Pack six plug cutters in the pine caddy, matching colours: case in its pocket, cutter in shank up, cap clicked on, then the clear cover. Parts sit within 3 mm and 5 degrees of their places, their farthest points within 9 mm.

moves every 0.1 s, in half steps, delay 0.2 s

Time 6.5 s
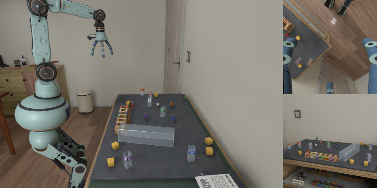C521 R429542576499600500474500597142t500418647i571541647m429541647e351468538

hold
B501498499
B505494496
B510489492
B515484488
B519478484
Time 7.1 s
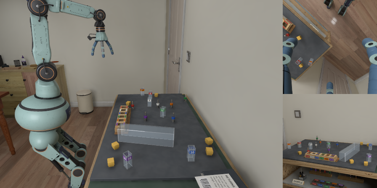C521 R430542574500600500475500597142t500418647i571541647m429541647e352468537

B523473481
B526469478
B529467476
B530465475
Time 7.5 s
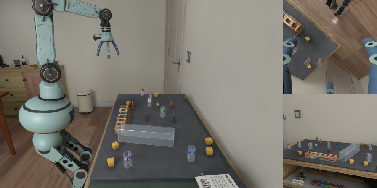C521 R443542562499600500480500598142t500418647i571541647m429541647e362468530

B531464474
B531463474
B531464474
B529466475
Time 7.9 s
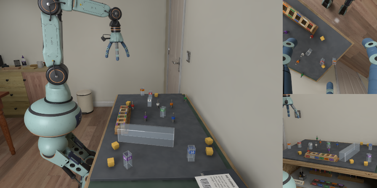C521 R461542543499600500488500599142t500418647i571541647m429541647e378468517

B527468477
B524472480
B521476482
B517481486
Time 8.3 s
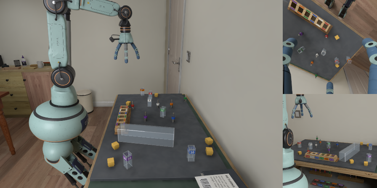C521 R479543521499600500495500600142t500418647i571541647m429541647e395468501

B513485489
B508491493
hold
hold
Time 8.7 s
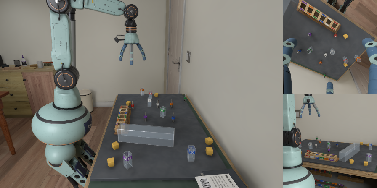C521 R485543512499600500499500600142t500418647i571541647m429541647e401468495

hold
hold
hold
hold
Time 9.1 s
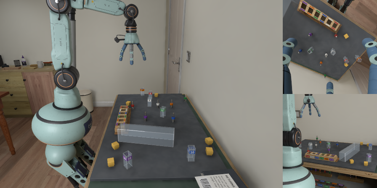C521 R485542513499600500499500600142t500418647i571541647m429541647e401468495

hold
R506494515t500505500i495497500m505497500
R516488530t500512500i490494500m510494500
R526492552500502500500t500511500i490494500m510494500
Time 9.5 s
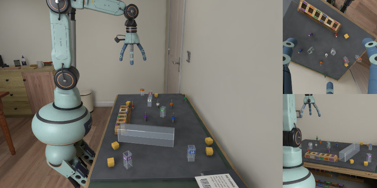C521 R485542513499600500499500600142t500418647i571541647m429541647e401468495

R533500569t500509499i491495499m509495499
R536506578500502500500t500506500i491495500m509495500
R538510577502504499500t500505500i490495500m510495500
R538518577502504499500t500506500i490494500m510494500
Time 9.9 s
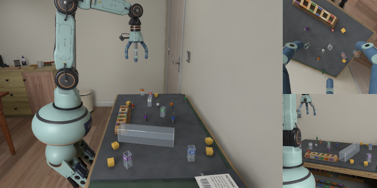C521 R492541525499600499500501600118t500432647i558533647m442533647e409469496

R536524576502504499500t500507500i490494500m510494500
R535532574502504499500t500508500i490494500m510494500
R534538571502504499500t500508500i490494500m510494500
R531548565502504499500t500508500i490494500m510494500
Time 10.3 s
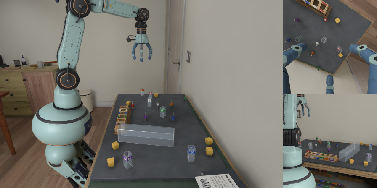C521 R500545542499600499503501600095t500440647i546526647m454526647e421472503

R530558561502504499500t500509500i490494500m510494500
R527564554501504497500t500509500i489494500m511494500
R524568546501504497500t500511500i489494500m511494500
R520574540500504500500t500512500i495497500m505497500
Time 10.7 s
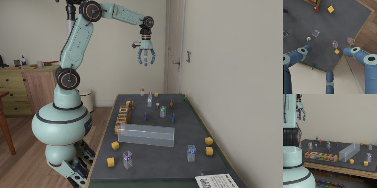C521 R507557556499600500506500600069t500451647i534519647m466519647e433478511

R517580534500504500500t500512500i495497500m505497500
R515582528502504499500t500512500
R510582522502504499500t500506498i490494497m510494497
R506586517502504499500t500504500i499500500m501500500
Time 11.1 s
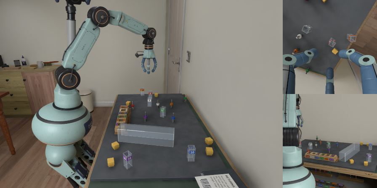C521 R511573564499600499509501600047t500465647i526515647m474515647e441484518

R508586514t500502500
R506586510499502498500i504502501m496502501
R502580506499502498500
R499562503
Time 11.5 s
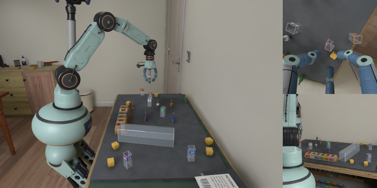C521 R513592568499600500512500599039t500471646i523514647m477514647e448490523

R500544500500502500500
R500524500
R500508500
hold
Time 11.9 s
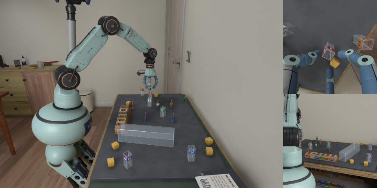C521 R513605568500600499513501599041t500472646i524514647m476514647e452495526

hold
R504510499502500499500
R506522498502498499500
R504530499
R500532500t500505500i495497500m505497500
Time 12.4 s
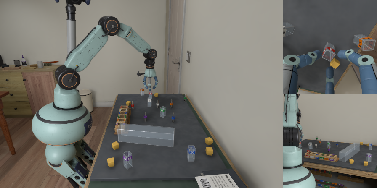C521 R513606568500600500513500599041t500472646i524514647m476514647e453496527

R500524500t500503500i498499499m502499499
R499514498t500504499i493496498m507496498
Rt500504500i496498500m504498500
hold
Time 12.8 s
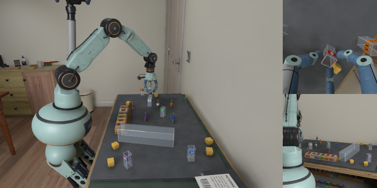C521 R514612568500600500512500599035t500475646i522512647m478512647e455498528

Rt500503501i502502501m498502501
Rt500504500
Rt500501499i498499499m502499499
R500496500t500504498i492495497m508495497
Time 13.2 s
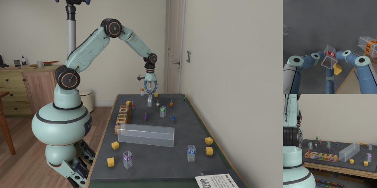C521 R513613568500600500512500599030t500478647i520511647m480511647e456498528

R497476497t500507497i487492495m513492495
R491452488500498500500t500509496i485492493m515492493
R473438468
R455436444500496500500
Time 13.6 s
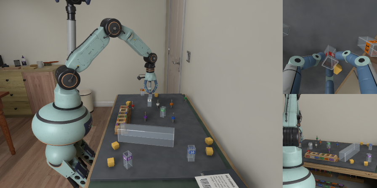C521 R513611568500600500512500599025t500481646i519510646m481510646e455497527

R443450430500496500500
R438466421500494500500
R434476416499494503500
R432484417499494503500
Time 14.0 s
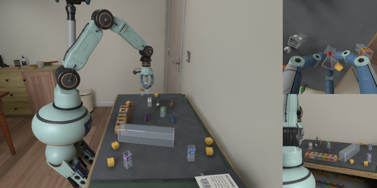C521 R503597555501600501510499600024t500482645i518510646m481510646e440483515

R431490415498494501500
R431494415498494501500
R431496415498494501500
R434500416498494501500
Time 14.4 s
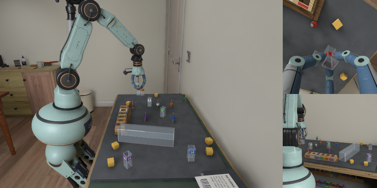C521 R490594539501600501505499600024t500482645i518510646m481510646e430476507

R434510416
R438518423499496503500
R455528444
R475536469498498501500
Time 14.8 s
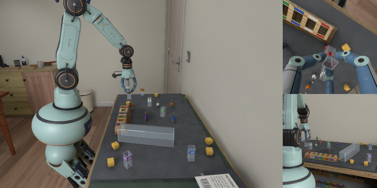C521 R475594521501600501502499600024t500482645i518510646m481510646e416471499

R491524488
hold
R500500500
hold
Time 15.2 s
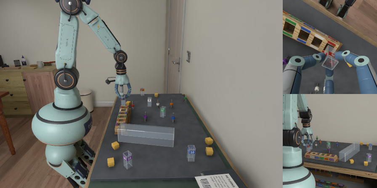C521 R468600513500600501500499600024t500482645i518510646m481510646e414470498

hold
R504506499
R505512496502498499500
R503514497
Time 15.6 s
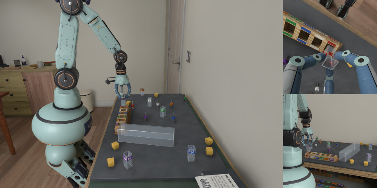C521 R468600513500600501500499600024t500482645i518510646m481510646e415470498

R500514500
R501514502
R500514500
R500516500
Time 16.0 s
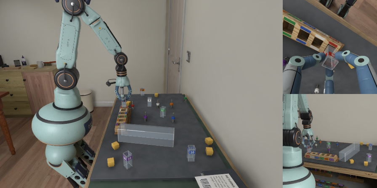C521 R469603512501600501499499600024t500482645i518510646m481510646e417471498

R500520500
R500522500
R500520500i486495494m514495494
R500514500
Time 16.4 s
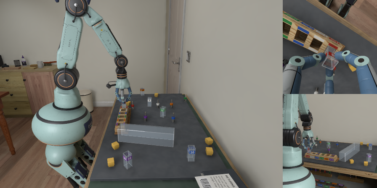C521 R469607512500600501499499600024t500482645i518510646m481510646e421472499

R500510500
hold
hold
R500502500t500504498i493497497m507497497
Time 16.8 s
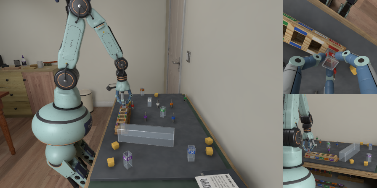C521 R469610512501600501499499600024t500482645i518510646m482510646e424473500

Rt500499500i500499500m501500500
R499500498t500498500i502501500m498501500
R500496496t500496500i503502500m497502500
R500476496t500494501i504503500m496503500
R503456501t500494501i504503500m496503500
R520454512500502500500t500495501
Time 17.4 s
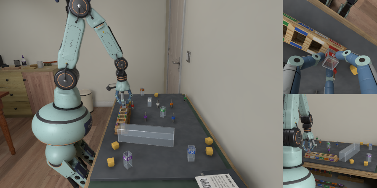C521 R469610512501600501499499600029t500480645i521511646m479511646e424473499

R544468524498504501500i501501500m499501500
R572484541498506501500
R590496551501508502500
R595502553501510502500
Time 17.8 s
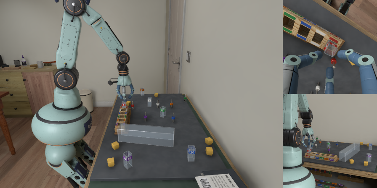C521 R473601514501600501500499600039t500473646i524513646m476514646e419472499

R595504553500510500500t500499500
R596506555499510498500
R591510553499508498500
R572516541501506497500
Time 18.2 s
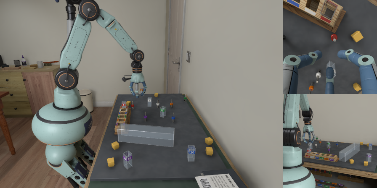C521 R494601525499600500507500600040t500473646i524513646m476514646e435478505

R551520527
R527512513
hold
R498500501
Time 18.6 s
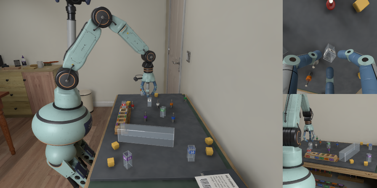C521 R510604534500600500512500599040t500472646i524514646m476514646e447486510

hold
R500502500
R500510500
R499522498
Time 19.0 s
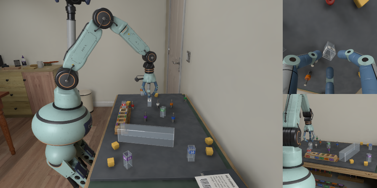C521 R511605535500600500512500599040t500472646i524514646m476514646e448486511

R499532498
R500536500t500505500i495498500m505497500
R500526500t500502500i499500500m501499500
R500512500t500504499i494497498m506497498
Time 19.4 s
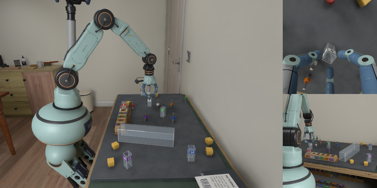C521 R510609535500600500512500599040t500472646i524514646m476514646e450488511

R500506500t500504500i496498500m504498500
R500502500i497498501
Rt500503501i502501501m498501501
Rt500504500
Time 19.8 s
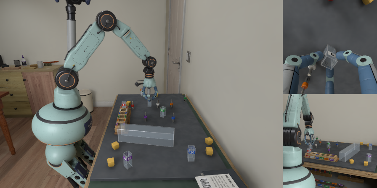C521 R511613535500600500512500599031t500477646i520511646m480511646e452490512

Rt500503499i494497498m505497498
R500496500t500506497i488493495m512493495
R497476499t500509496i484491493m516491493
R492452495i486493494m514493494
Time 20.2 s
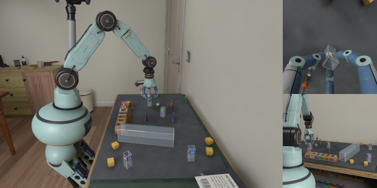C521 R511613535500600500512500599028t500481646i520511646m480511646e452490512

R476434481500498500500t500508496
R459426466499496503500
R442434454499494503500
R430452446500492500500
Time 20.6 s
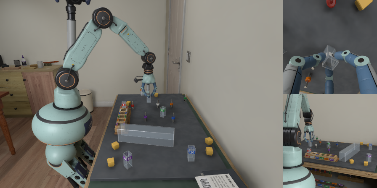C521 R508604533501600500511500599024t500482645i518509646m481509646e446485509

R425466439500492500500
R422476436498492501500
R419484435499492503500
R417490435499492503500
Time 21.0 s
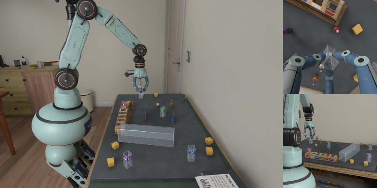C521 R494592522501600501506499600024t500482645i518509646m481509646e429475502

R422498438498494501500
R429504444498496501500
R451518461
R475534480499498503500
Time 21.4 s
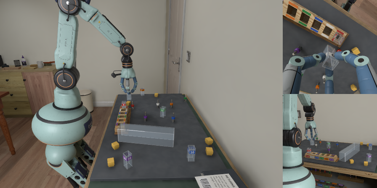C521 R474590506501600500500500600024t500482645i518509646m481509646e408469496

R493546492
R499548498
R500530500
hold
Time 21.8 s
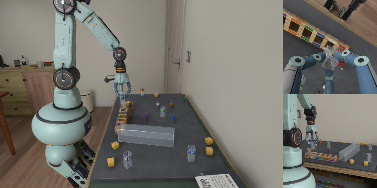C521 R469596502500600500499500600024t500482645i518509646m481509646e410470496

hold
R500504500504500499500
R501508497508498499500
R500508496508498499500
